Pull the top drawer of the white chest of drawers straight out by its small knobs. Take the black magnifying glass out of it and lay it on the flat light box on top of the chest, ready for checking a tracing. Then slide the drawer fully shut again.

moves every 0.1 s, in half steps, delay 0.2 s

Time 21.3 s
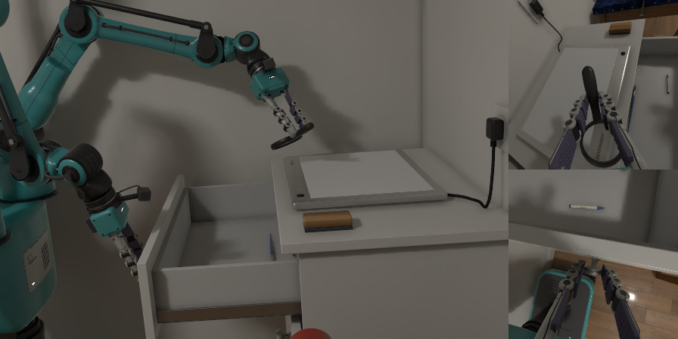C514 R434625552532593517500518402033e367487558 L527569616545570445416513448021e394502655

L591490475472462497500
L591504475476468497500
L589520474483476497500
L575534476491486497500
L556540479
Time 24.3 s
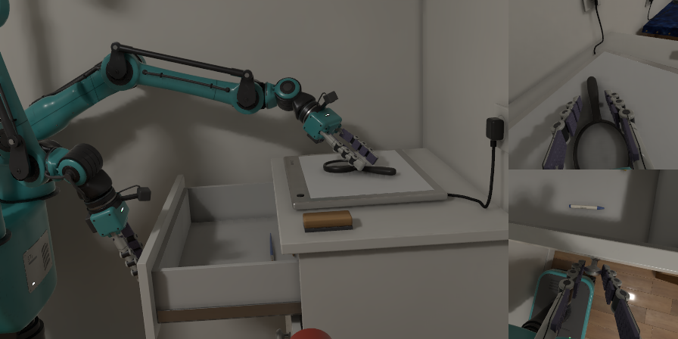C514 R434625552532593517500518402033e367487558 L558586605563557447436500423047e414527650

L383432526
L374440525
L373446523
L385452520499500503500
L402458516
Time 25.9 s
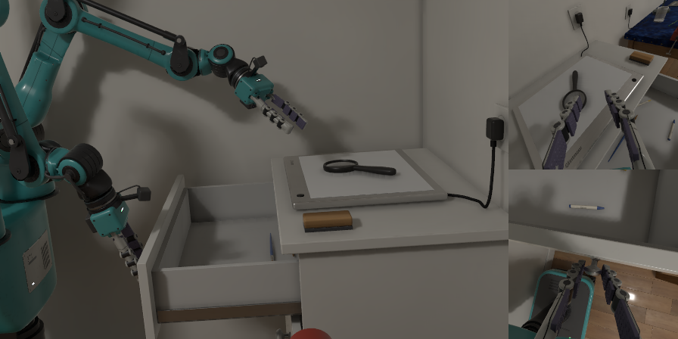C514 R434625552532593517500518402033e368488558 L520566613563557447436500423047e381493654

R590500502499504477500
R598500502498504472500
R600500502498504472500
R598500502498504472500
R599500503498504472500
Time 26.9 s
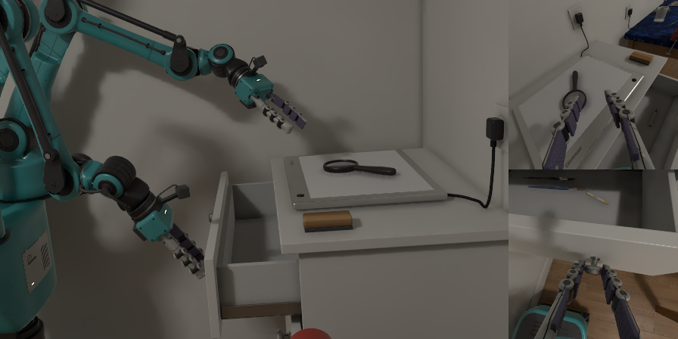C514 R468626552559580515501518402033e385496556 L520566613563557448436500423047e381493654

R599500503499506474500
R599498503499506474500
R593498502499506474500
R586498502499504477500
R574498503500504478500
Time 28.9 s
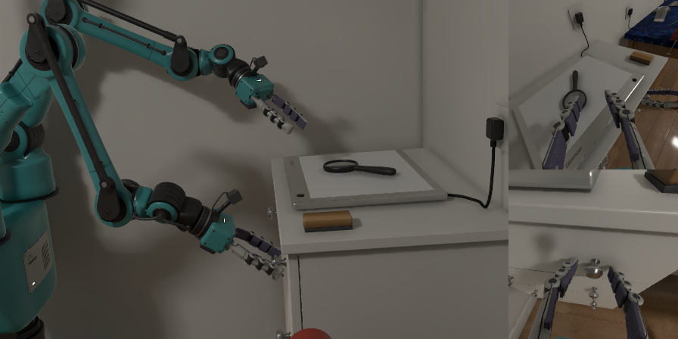C514 R503627553581558511501518402060e403511556 L520566613563558448436500423047e381493655

R476476500500500500506 L498496501
R454458500
R434440499500500500503
R425434500
R428438500
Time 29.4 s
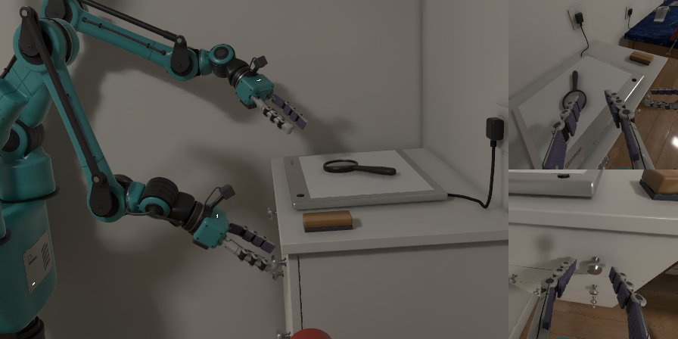C514 R497622553581558511501518402069e397506556 L520566613563557447436500423047e381493654

R445450501 L498498501
R462464501
R478478500
R488488501
hold
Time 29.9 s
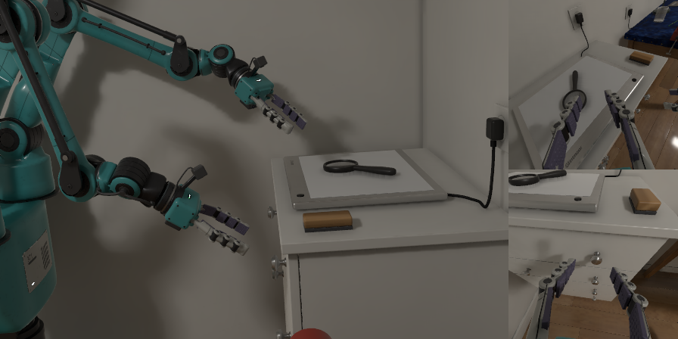C514 R486612553581558511501517402069e386497558 L520566613563557447436500423047e381493654

hold
hold
hold
hold
hold
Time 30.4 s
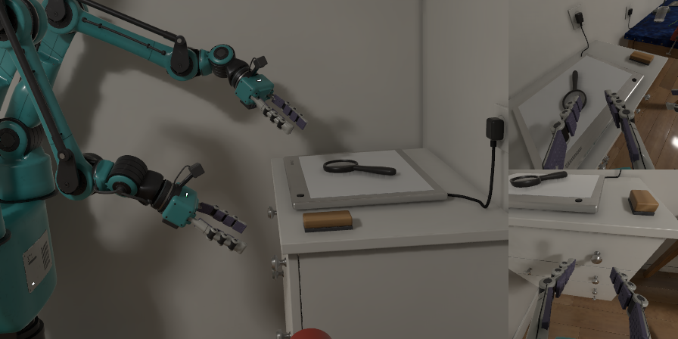C514 R486612553581558511501517402069e385496558 L520566613563557447436500423047e381493654

hold
hold
hold
hold
hold
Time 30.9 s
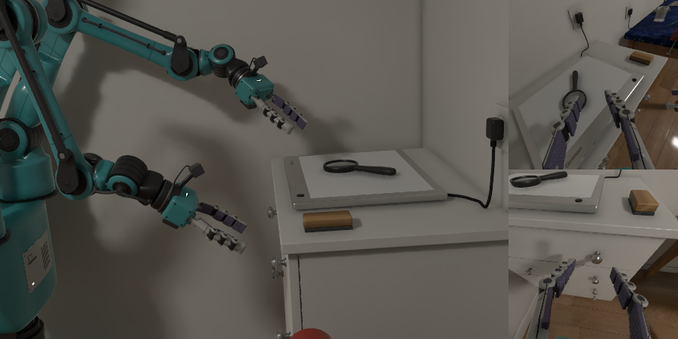C514 R486612553581558511501517402069e385496558 L520566613563557447436500423047e381493654

done
